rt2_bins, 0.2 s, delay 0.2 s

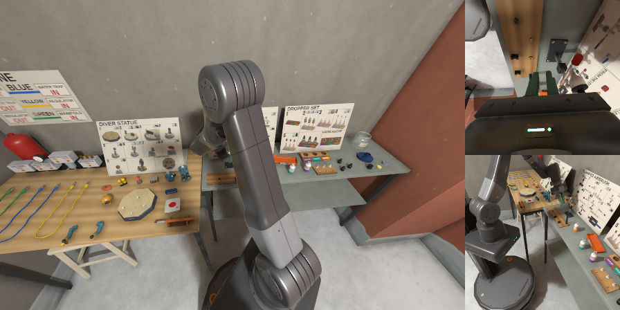R 365 418 111, 41 -17 -89, 57 81 11, 14. Base. Head 36 42. Camera -103 52 681, 60 44 -67, 59 -80 0

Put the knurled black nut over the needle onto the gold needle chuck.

0 108 132 112 109 112 136 222 128 128 128 128 128
